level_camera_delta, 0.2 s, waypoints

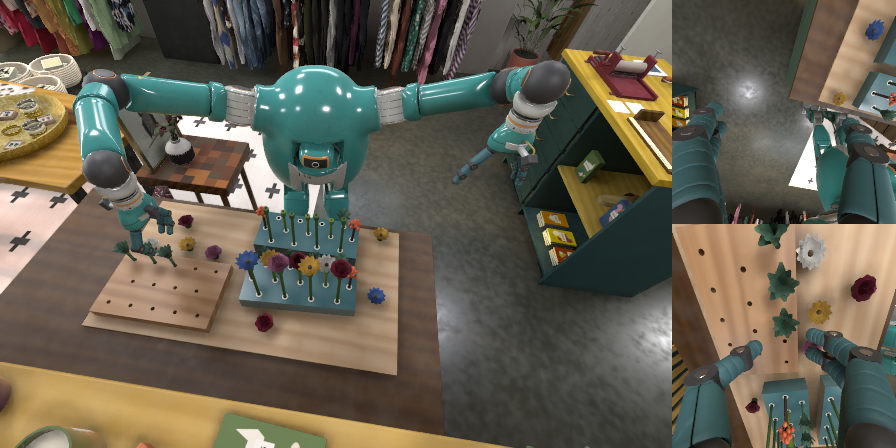R -412 655 440, 1 100 0, 16 -1 99, 48, tips 0 -33 145, 12 32 147, -12 32 146. L 387 499 537, 0 100 0, -100 0 -7, 126, tips 0 75 145, 12 -74 147, -12 -74 147. Base. Camera 823, 4 79 61, 100 -5 0

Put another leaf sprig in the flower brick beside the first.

R499504500500500500501t500500500i500500500m500500500 L500500500 B500500500
